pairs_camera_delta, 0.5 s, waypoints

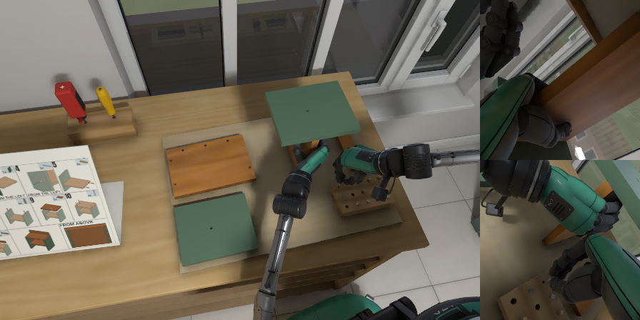R 277 50 874, 0 51 86, -74 -58 34, 1, tips 15 38 124, 23 52 126, 7 55 125, -9 40 65, -22 39 58. L 172 -74 888, -24 -87 43, -97 20 -13, 14, tips 15 -31 124, 21 -60 126, 4 -61 125, -12 -60 122, -28 -59 110. Base. Camera 880, 1 -50 -87

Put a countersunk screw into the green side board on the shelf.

R: position x=-2 y=-16 z=-45 grip=-1 thumb thumb_x=+0 thumb_y=+1 thumb_z=-1 index index_x=+1 index_y=+0 index_z=-1 middle middle_x=+0 middle_y=+0 middle_z=-1 ring ring_x=+0 ring_y=+0 ring_z=+0 little little_x=+0 little_y=+0 little_z=+0 | L: position x=+0 y=+0 z=+0 rotation rx=+0.0 ry=+0.1 rz=+0.0 grip=-14 thumb thumb_x=+1 thumb_y=-12 thumb_z=-3 index index_x=-1 index_y=+6 index_z=-2 middle middle_x=+0 middle_y=+1 middle_z=+0 ring ring_x=+0 ring_y=+1 ring_z=-1 little little_x=+0 little_y=+2 little_z=-1 | base forward=+0 left=+0 turn_left=+0.0
